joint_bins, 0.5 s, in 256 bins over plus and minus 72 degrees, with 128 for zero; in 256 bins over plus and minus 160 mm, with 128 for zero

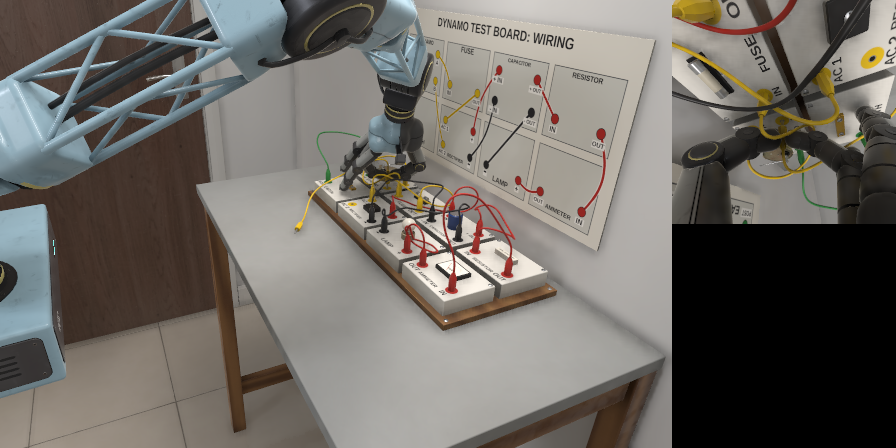R joints 24 61 60 85 137 -46 68, 846 246 72, 14 37 -92, -88 47 6, 3, tips 0 -15 158, 30 97 176, 0 11 161, -30 96 176. Torso joints 480. Camera 241 -652 503, 42 79 -46, 89 -46 0

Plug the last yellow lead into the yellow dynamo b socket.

129 133 131 123 133 121 124 0 128 130 126 128 127 128 128 124 125 128 127 128 128
